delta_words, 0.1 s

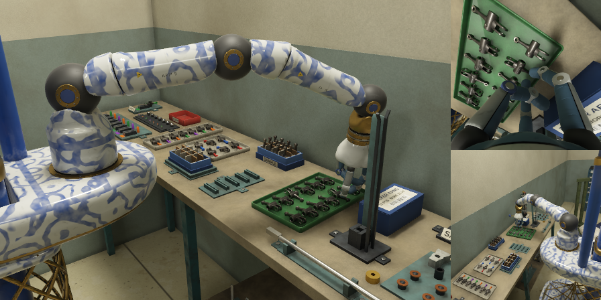R 288 501 969, -10 98 20, 62 22 -76, 23, tips 0 28 101, 14 8 147, -13 8 147. Base. Camera 539, -1 37 93, 100 4 0

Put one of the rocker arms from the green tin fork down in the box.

R down 15t500500502i501500500m500500500 B500500500
